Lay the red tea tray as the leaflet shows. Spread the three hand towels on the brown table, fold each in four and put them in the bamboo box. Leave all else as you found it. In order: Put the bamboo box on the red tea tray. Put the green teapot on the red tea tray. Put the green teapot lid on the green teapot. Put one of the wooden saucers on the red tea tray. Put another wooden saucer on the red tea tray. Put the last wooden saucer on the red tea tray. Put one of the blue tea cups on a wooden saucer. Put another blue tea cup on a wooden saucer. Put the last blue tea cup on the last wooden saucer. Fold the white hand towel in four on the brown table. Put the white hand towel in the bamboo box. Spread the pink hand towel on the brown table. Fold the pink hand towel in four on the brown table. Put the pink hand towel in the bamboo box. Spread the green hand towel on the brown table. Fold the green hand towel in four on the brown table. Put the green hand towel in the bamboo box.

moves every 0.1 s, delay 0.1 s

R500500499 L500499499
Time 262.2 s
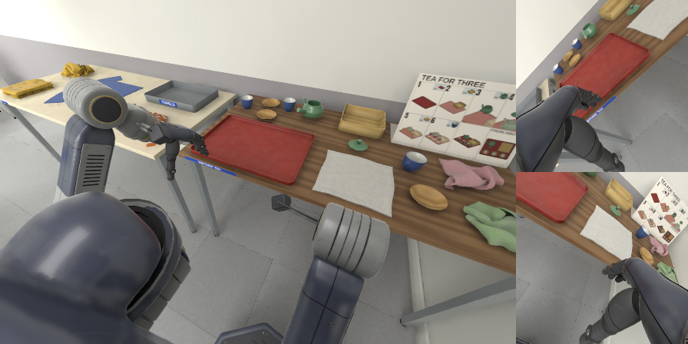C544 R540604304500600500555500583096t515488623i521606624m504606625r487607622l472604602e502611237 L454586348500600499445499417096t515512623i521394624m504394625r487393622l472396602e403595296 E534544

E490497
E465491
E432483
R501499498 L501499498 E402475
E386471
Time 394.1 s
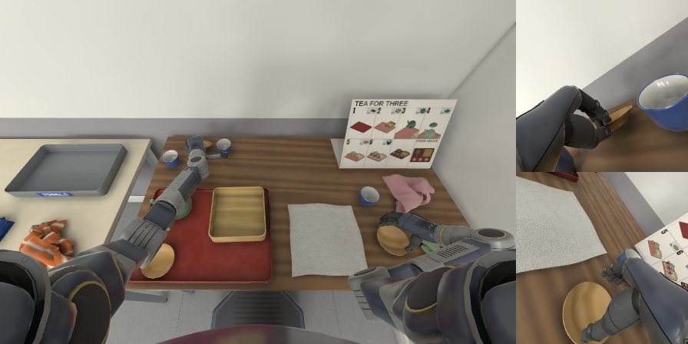C554 R619668305499600502443497582090t515494625i521600626m504599625r488600621l472598606e568629260 L434667404483586549529552419000t515460624i523446626m507445625r490457556l478458551e430618284 E500554

L499496499
hold
hold
hold
L501494497
L502488495
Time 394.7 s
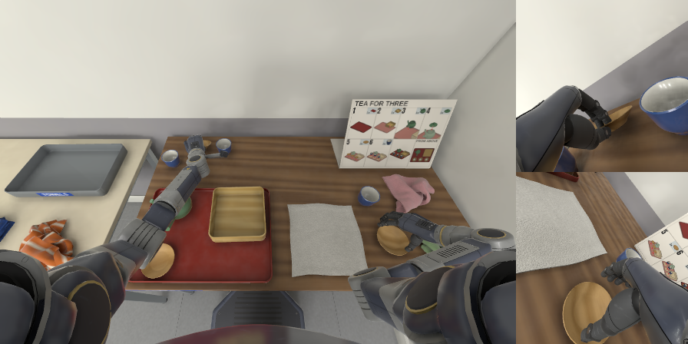C554 R619668305499600502443497582090t515494625i521600626m504599625r488600621l472598606e568629260 L434666404483586549529552420000t515460624i523446626m507445625r490457556l478458551e430619283 E500554

L503481493
L503476491
L504472490
L505470489
L506472487
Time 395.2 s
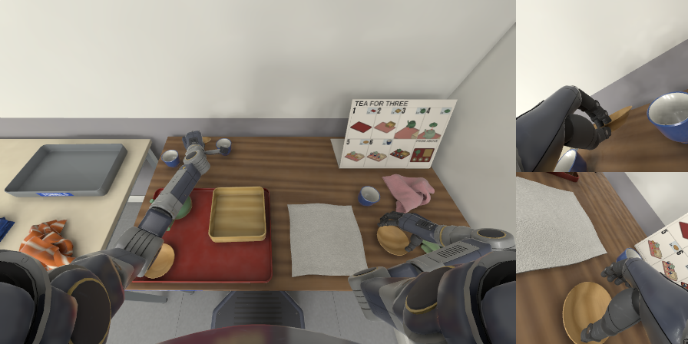C554 R619668305499600502443497582090t515494625i521600626m504599625r488600621l472598606e568629260 L436656401483586549529552420000t515460624i523446626m507445625r490457556l478458551e428621279 E500554

L506474485
L507478483501502500500e496504488
L508482481501506500500
L508488479500510500500
L509491477500513500500
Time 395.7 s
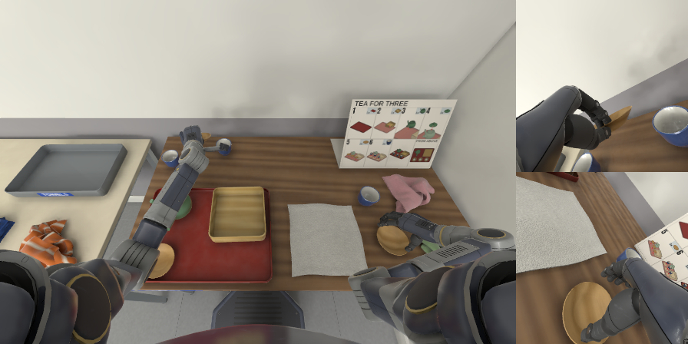C554 R619668305499600502443497582090t515494625i521600626m504599625r488600621l472598606e568629260 L440643393485585550526552419000t515460624i523446626m507445625r490457556l478458551e427624272 E500554

L510494475500514500500
L511496473500514500500
L511497473500514500500
L511498473500514500500
L511498473500514500500e495502476
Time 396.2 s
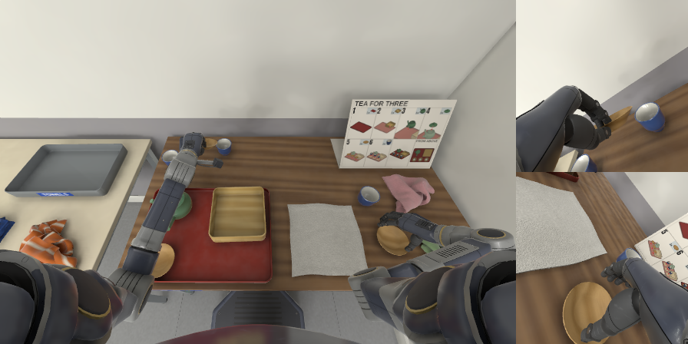C554 R619668305499600502443497582090t515494625i521600626m504599625r488600621l472598606e568629260 L446640379497585552504552415000t515460624i523446626m507445625r490457556l478458551e427628257 E500554

L511498473500514500500t503489497i499508497m499506498e491499477
L511498473500514500500e485496479
L511498473500514500500e476492482
L511499473500514500500
L511499472500514500500
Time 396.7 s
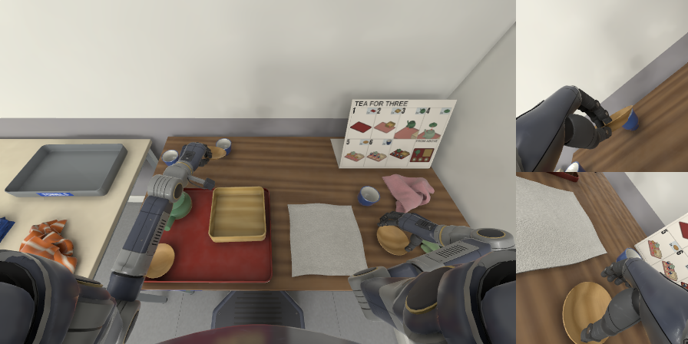C554 R619668305499600502443497582090t515494625i521600626m504599625r488600621l472598606e568629260 L453639365511585552482553417000t515461625i524447626m507446625r490457556l478458551e421627244 E500554

L511500472499515500500
L511500472499515500500
L511500472499514500500
L511500472499514500500
L511500472499515500500
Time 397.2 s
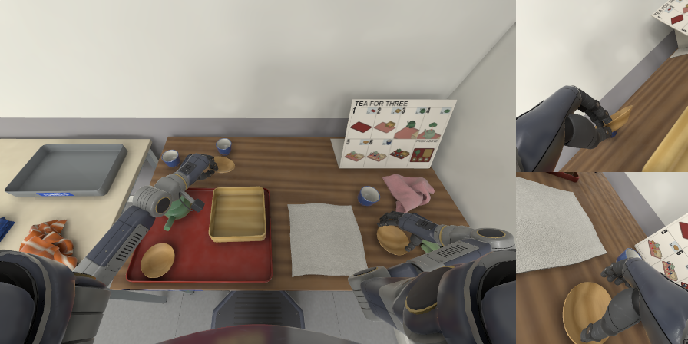C554 R619668305499600502443497582090t515494625i521600626m504599625r488600621l472598606e568629260 L460638352523585548463553424000t515461625i524447626m506446625r490457556l478458551e400614239 E500554

L511500472500515500500
L510500471500514500500
L509501470500513500500
L508502470500513500500
L508502469499513500500
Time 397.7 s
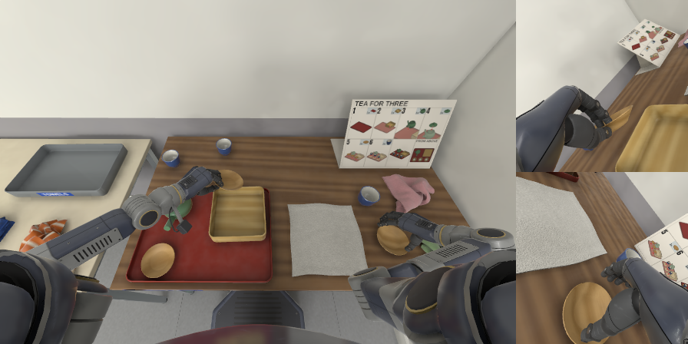C554 R619668305499600502443497582090t515494625i521600626m504599625r488600621l472598606e568629260 L467638335535585540443553437000t515461625i524447626m506446625r490457556l478458551e379586248 E500554

L508503468499513500500
L508503468500514500500
L507503468500514499500
L507503468500513499500
L507503468500513500500
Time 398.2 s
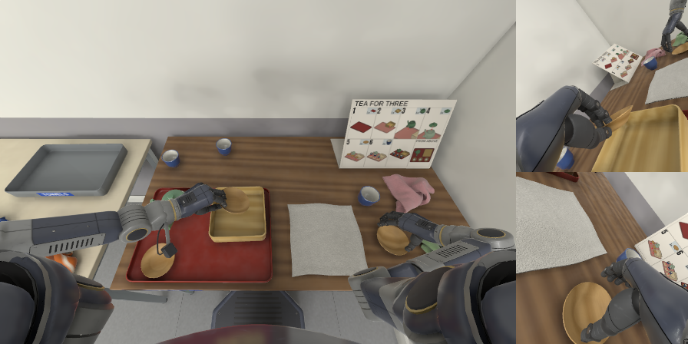C554 R619668305499600502443497582090t515494625i521600626m504599625r488600621l472598606e568629260 L470640320542585531430552452000t515461625i524447626m506446625r490457556l478458551e376563264 E500554

L507503468500513500500e501496503
L507503468500513500500e498507490
L507503468499513500500e497510486
L507503468499514501500e497510486
L507504470500514500500e497511487
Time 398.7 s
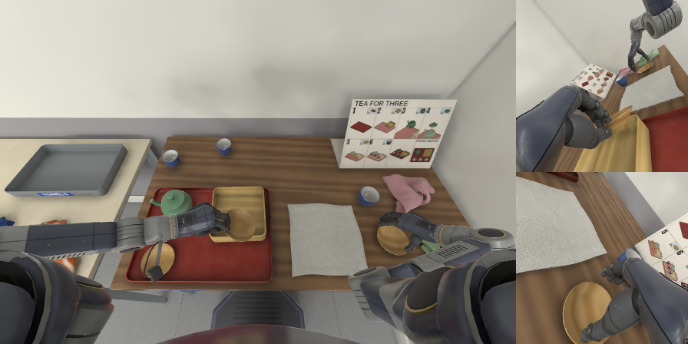C554 R619668305499600502443497582090t515494625i521600626m504599625r488600621l472598606e568629260 L475642301549585518420553472000t515461625i524447626m506446625r490457556l478458551e375562263 E500554

L506507473500513500500e500514491
L506510476500512500500e501517492
L504515482500509500500e502524486
L503520487e503531477
L501525492e506534474
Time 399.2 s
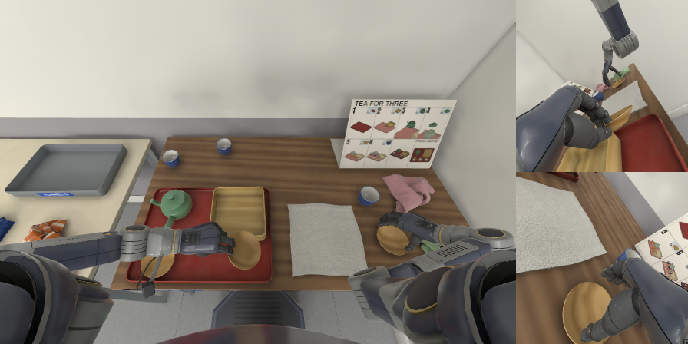C554 R619668305499600502443497582090t515494625i521600626m504599625r488600621l472598606e568629260 L478647287552585507416553490000t515461625i524447626m506446625r490457556l478458551e375571255 E500554

L500528495500501501500e510535477
L500526498e510529482
L500522500e510523488
L500516500e507516493
L500511499e505510496
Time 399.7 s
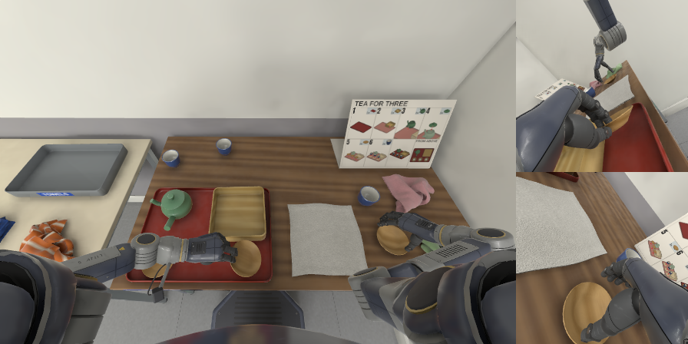C554 R619668305499600502443497582090t515494625i521600626m504599625r488600621l472598606e568629260 L479660285552585506415552491000t515461625i524447626m506446625r490457556l478458551e380588244 E500554

L500505499
L500501499
hold
hold
L500501500
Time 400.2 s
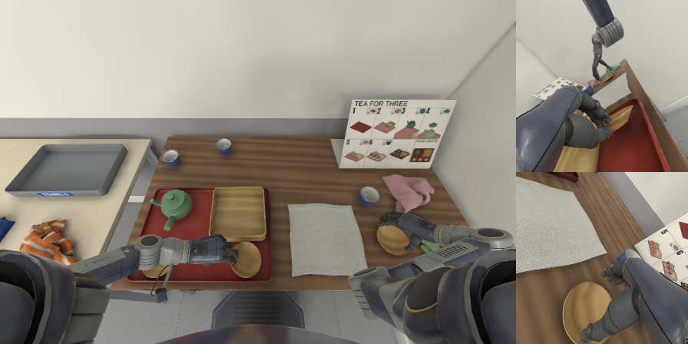C554 R619668305499600502443497582090t515494625i521600626m504599625r488600621l472598606e568629260 L479664285552585506415552491000t515461625i524447626m506446625r490457556l478458551e381591243 E500554

L499502500
L499504500
L499506500500500499500
L500507501
L499508501
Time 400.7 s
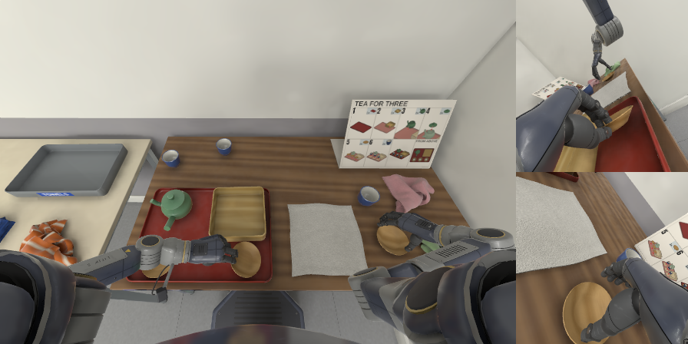C554 R619668305499600502443497582090t515494625i521600626m504599625r488600621l472598606e568629260 L479666285552585506415552491000t515461625i524447626m506446625r490457556l478458551e382592243 E500554

L499508500
L500508500
L500508500
L499508499
L500508499
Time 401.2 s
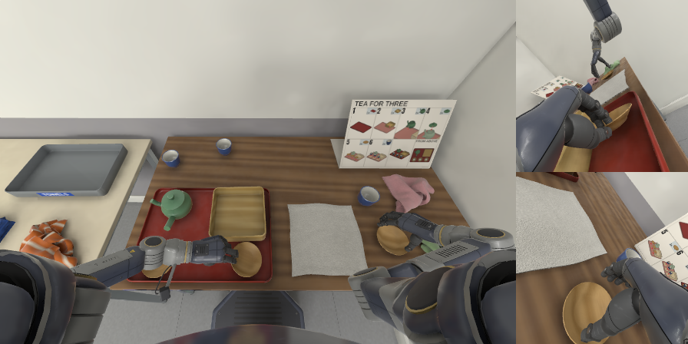C554 R619668305499600502443497582090t515494625i521600626m504599625r488600621l472598606e568629260 L479670286552585506415553491000t515461625i524447626m506446625r490457556l478458551e384595243 E500554

L500508499
L500507499
L500506500
L500504500
L500502499
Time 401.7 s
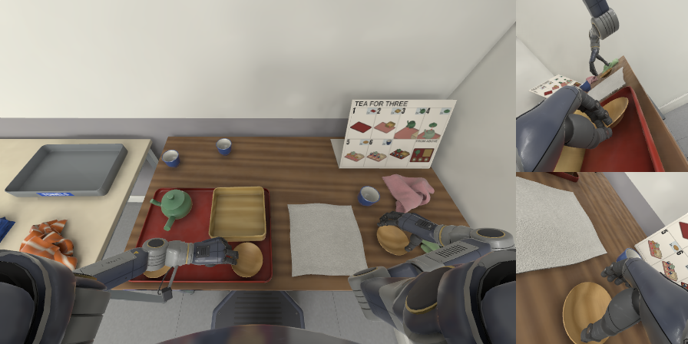C554 R619668305499600502443497582090t515494625i521600626m504599625r488600621l472598606e568629260 L478675286552585506415553491000t516462625i524447625m506447625r490457556l478458551e385598243 E500554

L500501499
hold
hold
Lt501493498i499504499m500502499
Lt500499500i500501500m500501500
Lt500501500i500498500m500498500
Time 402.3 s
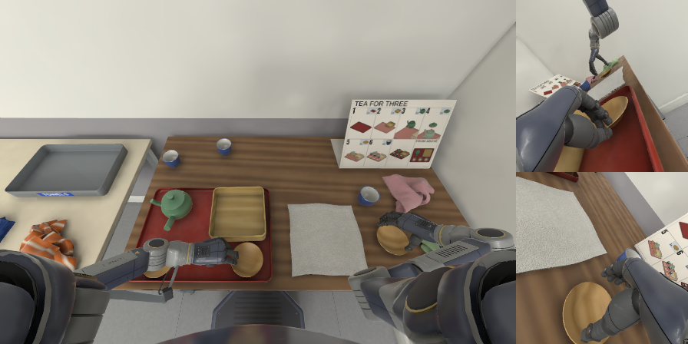C554 R619668305499600502443497582090t515494625i521600626m504599625r488600621l472598606e568629260 L478675286552585506416553491000t516462625i524447626m506447625r490457556l478458551e386598243 E500554

Lt500502500i500497500m500497500
L500500499t500503500i500496500m500496500
Lt500507499i500492500m500492500r500501502l500501501
Lt500508499i500491500m500492500r500502506l501502505
Lt500505499r500501504l500501504
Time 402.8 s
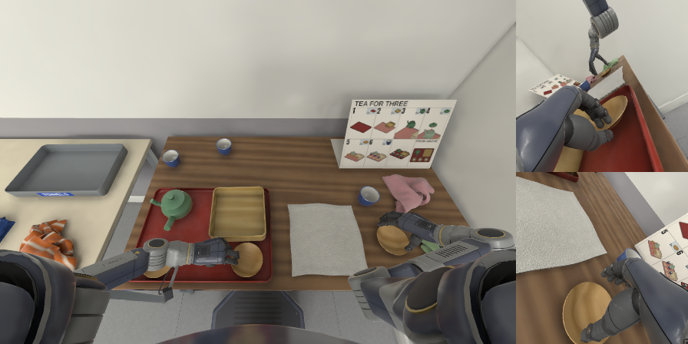C554 R619668305499600502443497582090t515494625i521600626m504599625r488600621l472598606e568629260 L478675286552585506415553491010t515467626i524442626m507442625r490457556l478458551e386598243 E500554

Lr500503504l501502504
Lr500501505l500501504
Lt500499500m500499500l501501504
hold
Lr500500502
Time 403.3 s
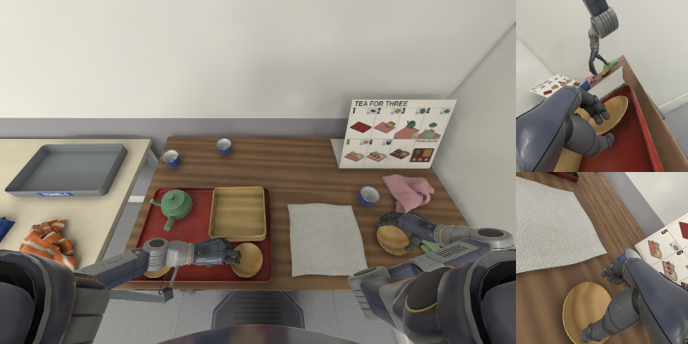C554 R619668305499600502443497582090t515494625i521600626m504599625r488600621l472598606e568629260 L478675286552585506415553491021t515472625i524435626m507436625r490460564l478461558e386598243 E500554

Lr500500501l500500501
hold
L499500499
L497500499
L494499499
L492499498
L492497498
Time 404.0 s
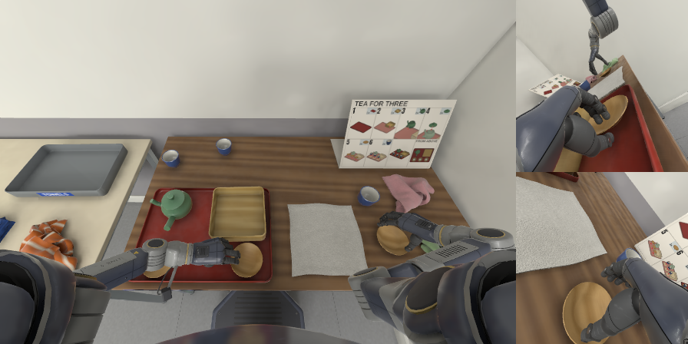C554 R619668305499600502443497582090t515494625i521600626m504599625r488600621l472598606e568629260 L477675286552585506415552491021t515471625i524435626m507435625r490460566l479461560e385598243 E500554

L494494499
L496490499
L497489499
L498488499
L499488499
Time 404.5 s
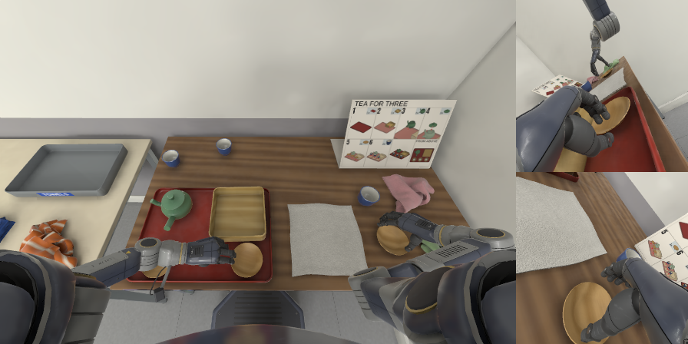C554 R619668305499600502443497582090t515494625i521600626m504599625r488600621l472598606e568629260 L474672285552585506415553491021t515471625i524435626m507435625r490460566l479461560e383594242 E500554

L499488499
L499487499
L499488498
L499491498e498496497
L499493499e499498497
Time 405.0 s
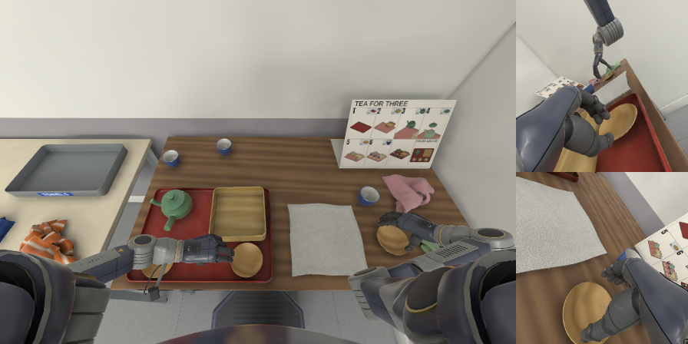C554 R619668305499600502443497582090t515494625i521600626m504599625r488600621l472598606e568629260 L474665285552585506415552491021t515471625i524435626m507435625r490460566l479461560e381589241 E500554

L499494499
hold
hold
hold
hold
Rt500499500i501502500m500501500r500492501l500499500
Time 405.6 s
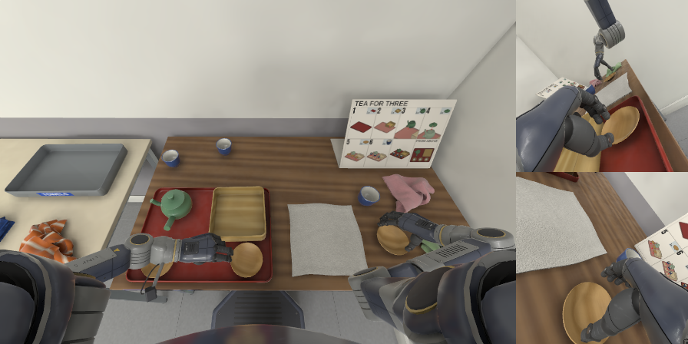C554 R619668305499600502443497582090t515494625i521600626m504599625r488600621l472598606e568629260 L473662285552585506415553491021t515471625i524435626m507435625r490460566l479461560e380588240 E500554

Rt500496499i502504499m501504500r500470494l502481505
Rt500495499i502505499m502506500r502444469l505452494
Rt500495499m502506500r502452451l507445467
Rr503475457l504464452
Rr501495477l500492462
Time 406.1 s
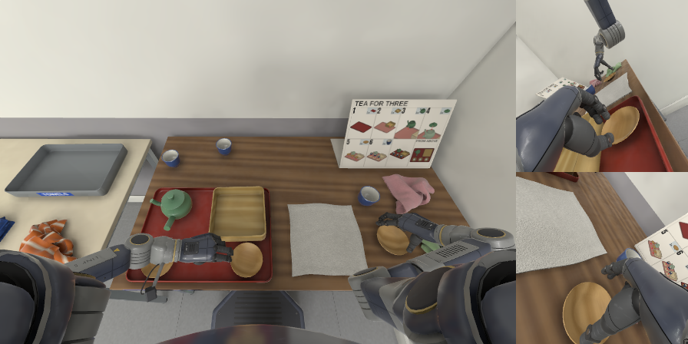C554 R619668305499600502443497582096t515488623i523605624m506606625r490541582l479540588e568629260 L473663285552585506415553491021t515471625i524435626m507435625r490460566l479461560e380588240 E500554

Rl499502484
Rr500500495l501500495
Rm500499500l501500497 L498497500t500501500i500499500m500499501
R499499499499498499500r500500498 L496493500
R499498499499497498500t500502501i500498501m500498500r500500499 L494489501t500504500i500496500m500497500
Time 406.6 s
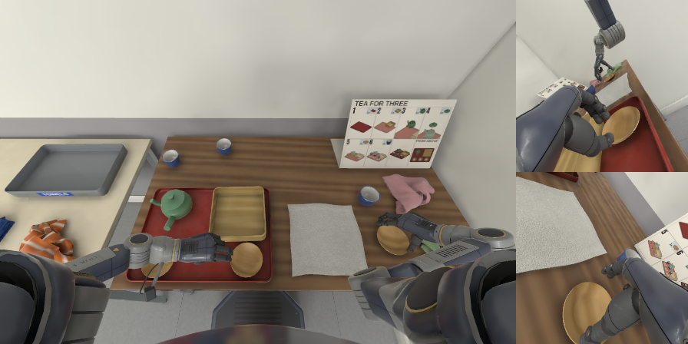C554 R619668305499600502443497582096t515488623i523605624m506606625r490540567l479539561e568629260 L473662285552585506415553491021t515471625i524435626m507435625r490460566l479461560e380588240 E500554

R498498500499496497500m500498500 L492485502
R497498500498495497500t500505502i501500500m500499500 L489481502t500505500i500495500m500495500
R497498500498494496500t500509502i500499500m500498500r500500499l500500499 L487479502m500496500
R498497500498494496500t500503501i500498500m500497500r500500499 L487477503t500506500i500495500m500494500
R497497499497494496500t500502500i500499500m500498500 L487477503t500504500
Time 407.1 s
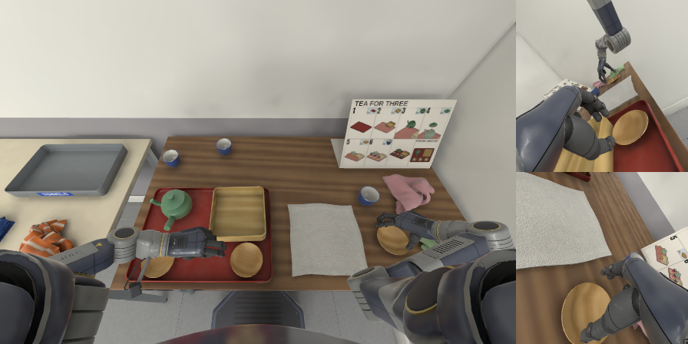C554 R618667305505600499436504577092t515495625i523601626m506603625r490540566l479539559e568629260 L467652287552585506415553491032t515477625i524429626m507429625r490460566l479461560e377580239 E500554

R498497499497494496500t500505501i500499500m500497500r500500498l500500499 L487477503t500506500i500494500m500494500
R497498499498494496500t500502500i501502499m500495500r500500501l500500501 L487477502
R498498500498494496500t500502499i501503498 L487479505t500506500i500494500m500495500
R498498500498494496500i501504498m500495500 L487481508
R497497500498494496500t500502499i500498498m500495500 L486485513499498500500t500505500i500496500m500496500e499491499
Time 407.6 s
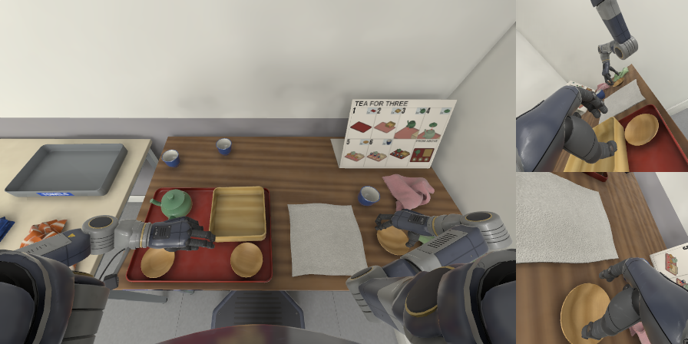C554 R617666305513599495428513568083t515498625i524595627m506597625r490540566l478539560e567629260 L460640290552585506415553491048t515485625i524421626m507421625r490460566l479461560e375568237 E500554

R497498500497494496500t500501500i500504499m500499500 L485489519497492502500
R497498499497494496500t500507501i500503499m500497500r500500498l501500498 L484493523497487504500t500504500i500496500m500496500
R497498499498495497500t500504500i500501499m500496500r500500499l501500500 L484495527497486504500
R497498499498495497500t500504500i500492499m500495500r500500501 L483497529497486504500t500504500i500496500m500496500
R498498500498494496500i500492499m500496500r500500501l500500501 L483497530497486504500
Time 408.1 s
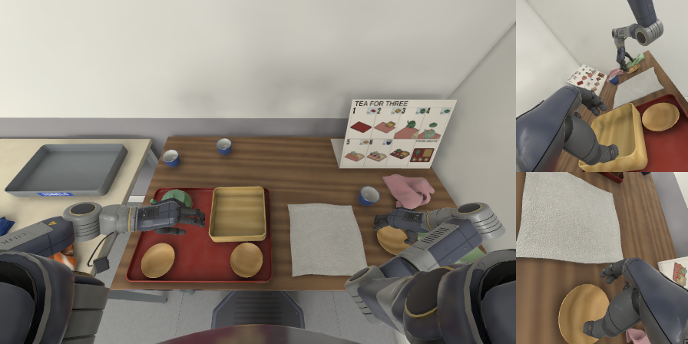C554 R616665305521598493423521560075t515504625i524596626m506592625r490540565l479539559e567630259 L451635302546588510416547473059t515490625i524416626m507416625r490460566l479461560e374563236 E500554

R498498500497494496500t500503500i500492499m500495500 L483498531497485504500t500504500i500496500m500496500
R497498499497494496500t500505500i500502500m500497500r500500499l500500499 L483498531497485504500
R497497499498494496500t500502500i500498500m500497500r499500500l500500499 L483498530497486504500t500504500i500496500m500496500
R498498499498494496500t500499500i500499500m501500500r499500500 L483497530497486505500
R498498499498494496500t500503500i500495500m500498500r500500499 L484497530497486505500t500504500i500497500m500496500
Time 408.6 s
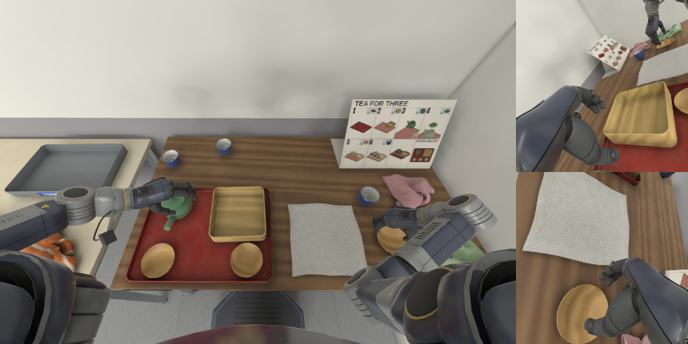C554 R615663305530595491418530549065t515508625i524589626m506586625r490540566l479539559e566630259 L441634320536592516424539448069t515495625i524411626m507411625r490460566l479461560e373558241 E500554

R498498499497494496500t500502500m500497500r501500500 L484497531497486504500
R497498500497494496500t500504500i500495500m500495500 L484497531497486504500t500504500i500496500m500497500
R497498500498494496500t500504500i500496500m500495500r500500501l500500501 L484498530497486504500
R498498499498494496500i500495500m500495500 L483498530497485504500t500504500i500496500m500496500
R498498499498494496500t500504500i500495500m500496500 L483498530497485505500
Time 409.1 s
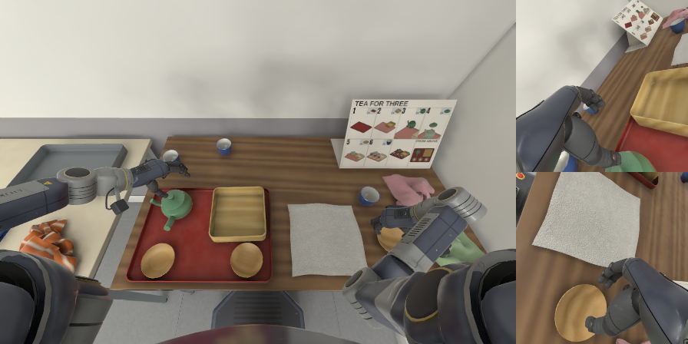C554 R613663305538592491416539538055t515511625i523582626m506581625r490540566l479539559e565630258 L431633337524595517438529427079t515500625i524406626m507407625r490460566l479461560e374550251 E500554

R498498499498494496500t499504500i500495500m500495500 L483497531497486505500t500503500i500497500m499496500
R498498499497494497500t499504500i500495500 L484497531497486504500
R498498499498496497500t500504500 L488498524498489503500
R499499500499498499500t500502500m500498500 L494499511499495502500e503498509
Rt501507499i500496499m500496499r500501498l501500498 Le498506498
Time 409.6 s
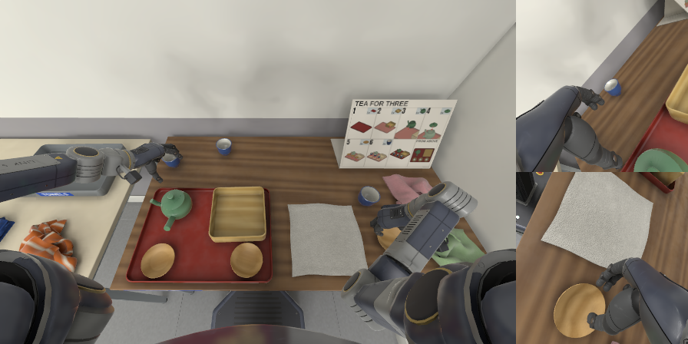C554 R613662305544589491415545529044t515516625i523576626m506575625r490540566l478539560e564630257 L423632351514598517454521414086t515504625i524402626m506402626r490460566l479461560e378541265 E500554

R500499498500500500500t500501500i501500500m500501500r500501500l501500500 Le497507495
Ri500501500m500501500 Le497508495
Rr500500501l500500501 Le497509495
Rt500501500i500498500m500499500 Lt500502500i499498500m500498500e497509495
R500499500500498499500t500505499m500498500r500500499l500500499 L496499509499496502500
